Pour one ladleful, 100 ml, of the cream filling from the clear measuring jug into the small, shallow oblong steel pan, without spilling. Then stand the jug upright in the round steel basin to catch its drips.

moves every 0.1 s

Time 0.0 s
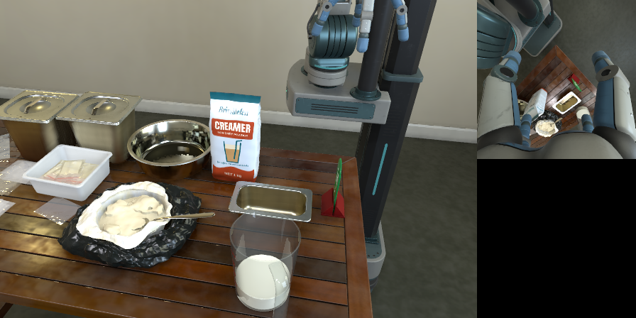C534 R567557461500600500481500402160t500407658i593500658m500593658r407500658e564511531

Rt500501500i499500500m500499500r501500500
R497501497t500505500i495500500m500495500r505500500
R494503491499501500500
R489505485498505500500t500505500i496500500m500496500r504500500
R486506480496509500500t500503501i494500502m500494502r506500502
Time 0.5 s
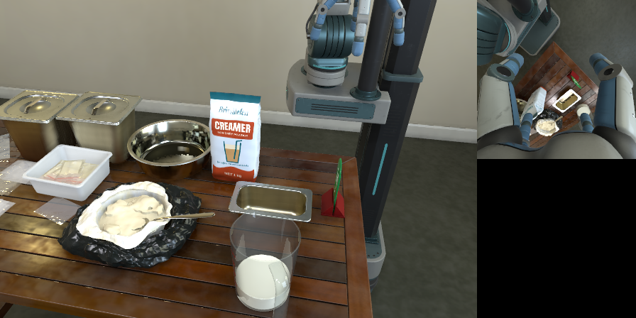C534 R564559457500600498477498403156t500413658i588500658m500588658r412500658e564511529

R484507478494513499500t500511503i483500504m500483504r517500504
R483508477493516499500t500504501i494500502m500494502r506500502e484498495
R482508476492517499500t500508501i489500502m500489502r511500502e470497495
R482508476492517498500t500494498i509500497m500509497r491500497e470497495
R483508477492517497500e479498495
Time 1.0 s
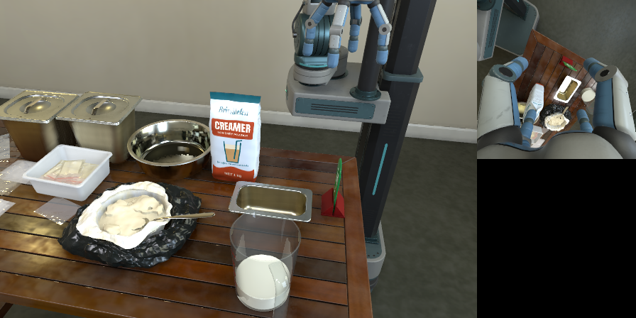C534 R555563444500599486450488414143t500418659i580500660m500580660r420500660e554509524

R484507476492518497500t500493498e488499494
R484508475493518497500
R482508475493517496500
R482508475493517496500
R482508476493517495500
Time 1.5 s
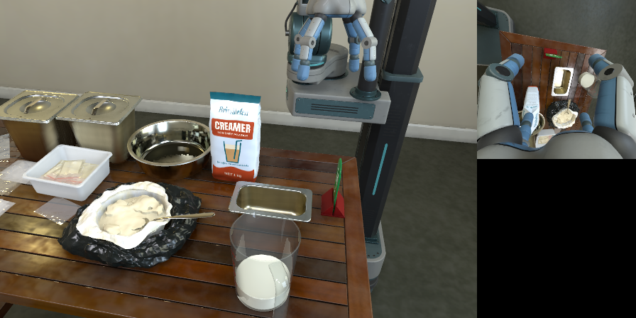C534 R546567430500597475424484437155t500413657i587500658m500587658r413500658e550509519

R483508475494517495500
R482508475494517495500
R482508474494518495500
R482508474494518494500
R482509474495517494500
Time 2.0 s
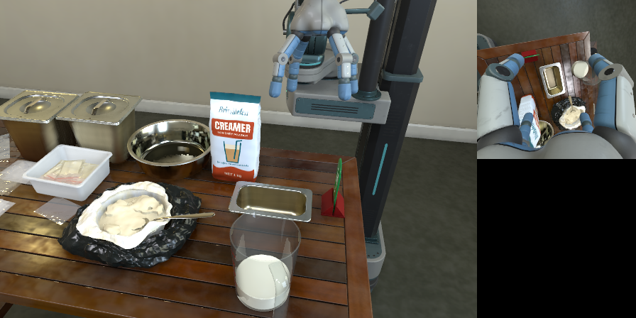C534 R537572416500594466407488466155t500413657i587500658m500587658r413500658e547509511

R481508474495517494500
R482508474496517493500
R482509475496517493500
R482510474496517493500
R482510474496517493500
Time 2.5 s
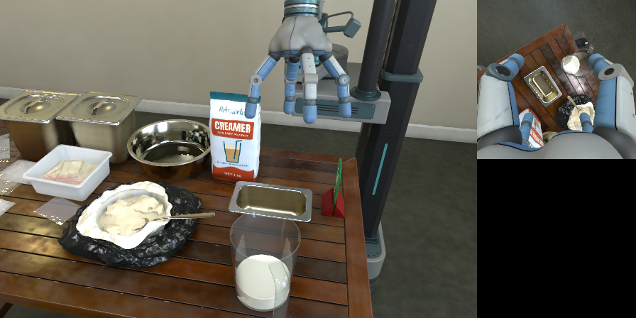C534 R527577403500592461400499497155t500413657i587500658m500587658r413500658e543512500

R482510474497517493500
R483511474497517492500
R484513474497517492500
R484514474498517492500
R485515475498517492500
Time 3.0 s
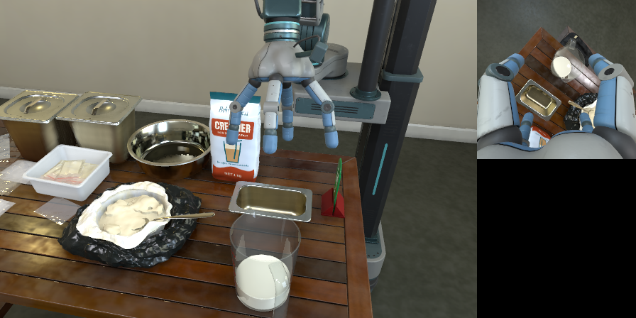C534 R518583389501591458405514528155t500413657i587500658m500587658r413500658e538518487

R487517475498516492500
R488520476499514493500
R490524476499512495500
R493523479499508497500
R497518486
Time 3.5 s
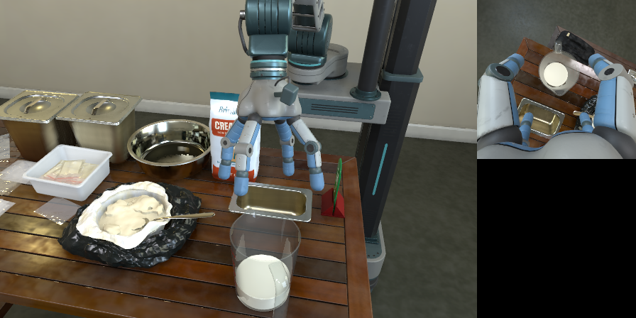C534 R513594377501590457415523547155t500413657i587500658m500587658r413500658e534528474

R498511493
hold
R500500500
hold
hold
R500504497t500505500i496500500m500496500r504500500
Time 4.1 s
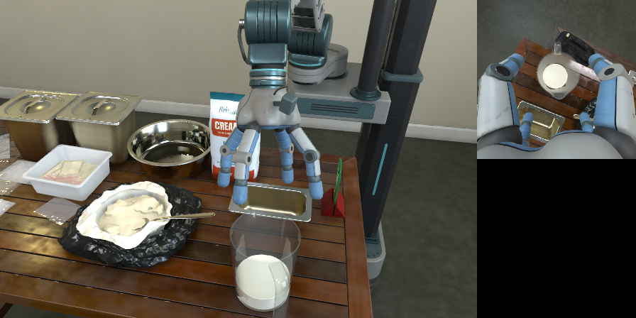C534 R513596375500590456415523546155t500413657i587500658m500587658r413500658e533530473

R500510494
R499518489t500505500
R499525485i497500501m500497501r503500501
R500531483t500509501i486500502m500486502r514500502
R501534482t500503501i496500501m500496501r504500501
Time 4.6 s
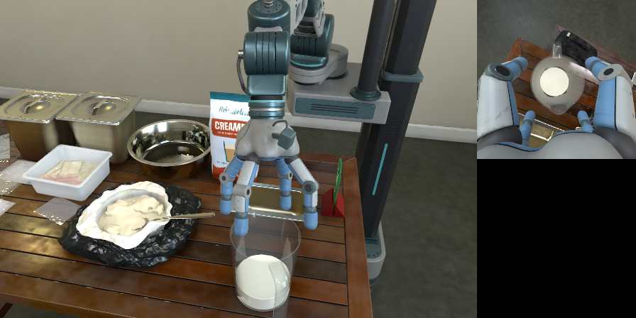C534 R513609368501590456415523547136t500423658i577500659m500577659r423500659e533538466

R500533483t500508501i488500501m500488501r512500501
R499529485t500495499i506500498m500506498r494500498
R500522489
R501514493i508500498
R500506497
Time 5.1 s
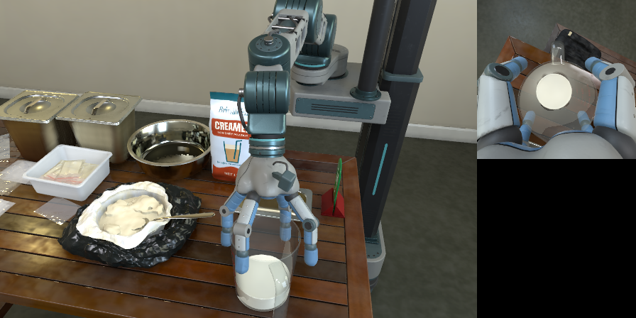C534 R513621362501590456414523546142t500419657i580500658m500580658r420500658e532550459

hold
hold
hold
R500501500t500505500i495500500m500495500r505500500
hold
Rt500505500i495500500
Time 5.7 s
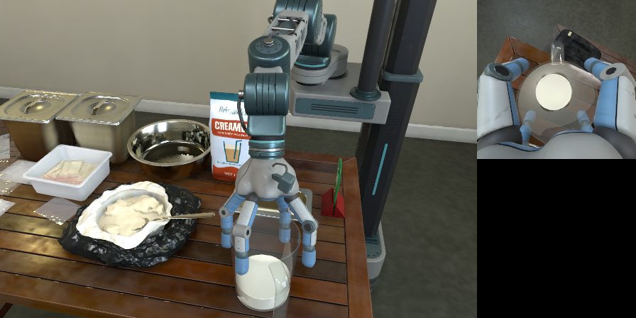C534 R513621362500590456414523546135t500423657i577500657m500577658r423500658e532550459

Rt500505500i495500500m500495500r505500500
Rt500505500i495500500m500495500r505500500
Rt500505500i495500500m500495500r505500500
Rt500505500i495500500m500495500r505500500
Rt500505500i499500500m500495500r505500500
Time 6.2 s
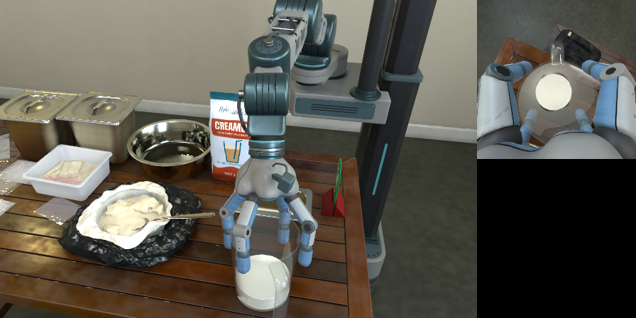C534 R513621362500590456415523546122t500430657i573500657m500571657r428500657e532550459

Rt500505500m500495500r501500500
Rt500505500m500495500
Rt500505500m500500501
Rt500509500i483500501m500485500r517500500
Rt500519499i466500499m500468498r533500498
Rt500527496i453500494m500453492r546500493
Ri455500494
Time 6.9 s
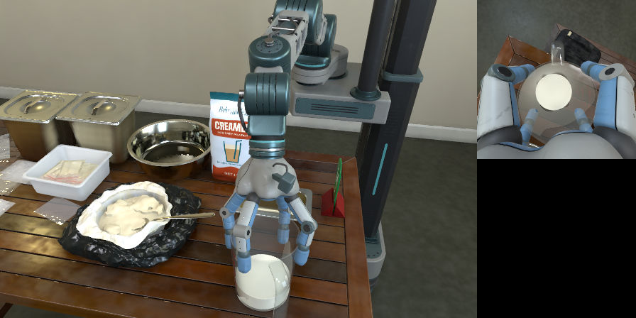C534 R513621362500590456414523547112t500437657i570500657m500568658r431500657e533550459

Rt500525497
Ri457501494r545501493
Ri457501494r545501493
hold
hold
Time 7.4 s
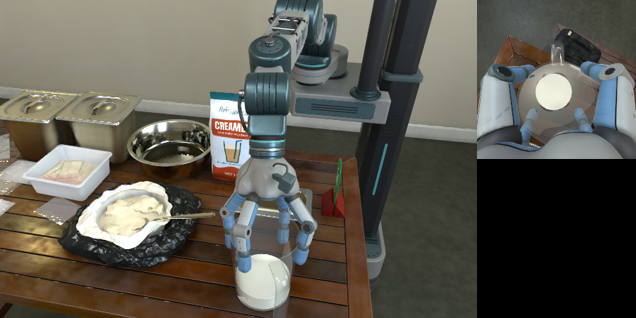C534 R513621362500590457414523547111t500438657i570500657m500568658r431500657e533550459

R500495500i457501494r545501493
R500489501498499500500i457502494r545501493
R501483503495497499500i457502494r545502493
R502480506491495498500i457502494m499455492r545502493
R502480508488495496500i457502494m499455492r545502493
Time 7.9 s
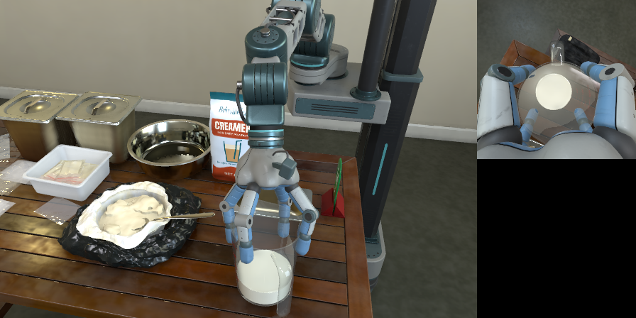C534 R514616363503587451413527542111t500438657i570500657m500568658r431500657e531544463

R503481510486497495500i457502494m499455492r545502493
R505483511484501495500i457502494m499455492r545502493
R506484511484505495500i457503494m499455492r545503493
R505486511485509496500i457503494m499455492r545503493
R504488510487511497500i457503494m499455492r545503493
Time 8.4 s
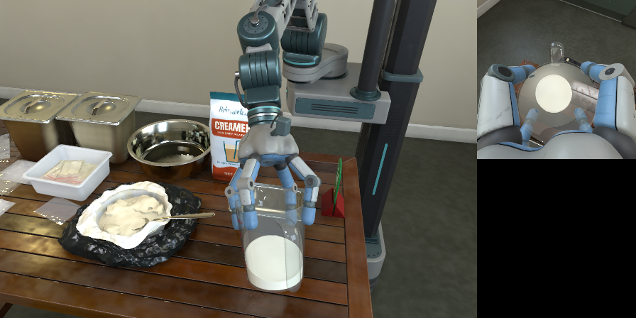C534 R516608368506570429418544536111t500438657i570500657m500568658r431500657e529530476

R506489510488512498500i457503494m499455492r545503493
R506490511488513498500i457503494m499455492r545503493
R507492513488514499500i457503494m499455492r545503493
R507494516489514500500i457504494m499455492r545504493
R507496520489514501500i457504494m499455492r545504493
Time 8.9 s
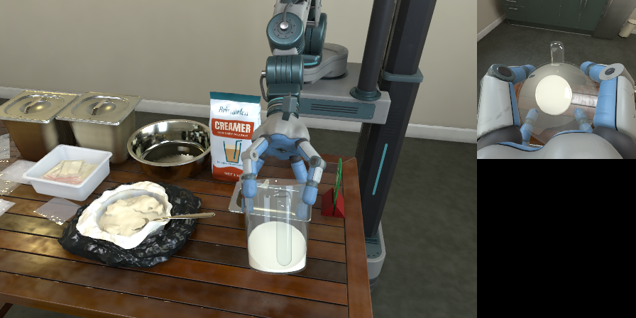C534 R518603374489553416429555544111t500438657i570500657m500568658r431500657e538522482

R504499525489515501500i457504494m498455492r545504493
R496506527490515501500i457504495m498455492r545504493
R488513525490514502500i457504495m498455492r545504493
R485518518489511503500i457504495m498455492r545504493
R490520511489507504500i457504495m498454492r545504493
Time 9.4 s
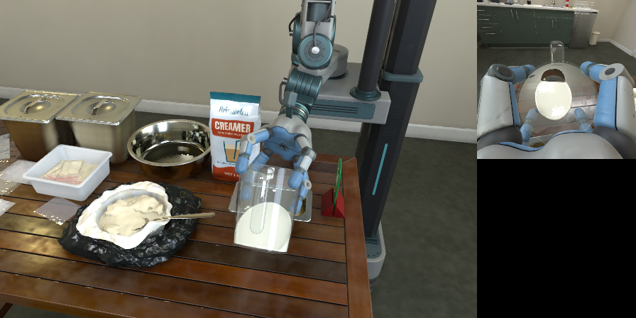C534 R515607386467535412439562548111t500438657i570500657m500568658r431500657e547522477

R495515506489504504500i457505495m498454492r545504493
R499508504490501503500t500523498i457505495m498454492r546505493e506519474
R500502503491500503500i457505495m498454492r546505493e503515482
R500499503492501503500i457505495m498454492r546505493
R501499502494501502500i458505494m498454491r546505492e502510491
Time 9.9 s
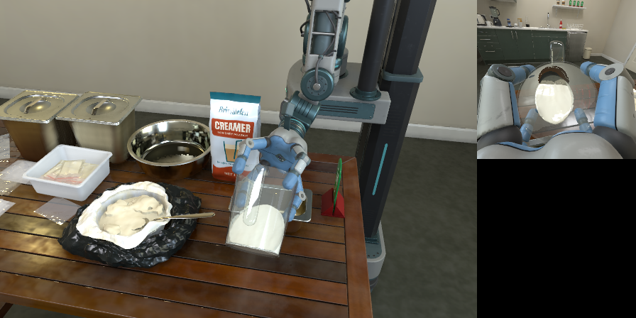C534 R514611388463520409437566540111t500438657i570500657m500568658r431500657e550531465

R501498501495500502500i458505494m498454491r546505492
R499498502i458505494m498454491r546505492
Ri458505495m498454491r546505493
R500499500499501500500i458505495m498454491r546505493
Ri458505495m498454491r546505493
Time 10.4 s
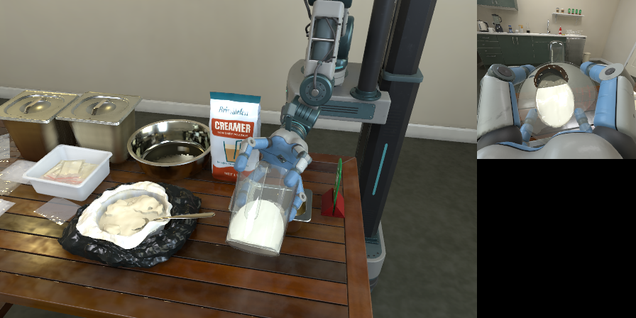C534 R514611389462514408436567537111t500438657i569500657m500568658r431500657e550533464

Ri458505495m498454491r546505493
Ri458505495m498454491r546505493
Ri458506495m498454491r546505493
Ri458506495m498454491r546506493
R499498501t500522498i458506495m498454491r546506492
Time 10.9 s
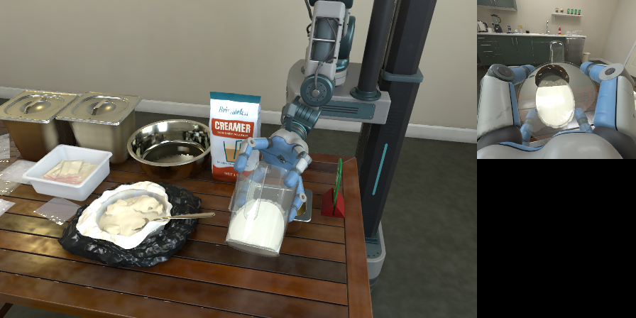C534 R514611389462514408436567537111t500438657i569500657m500568658r431500657e550533463

Ri458506495m498454491r546506492
Ri458506495m497454491r546506492
Ri459506495m497454491r546506493
Ri459506495m497454491r546506493
Ri459506495m497454491r546506493
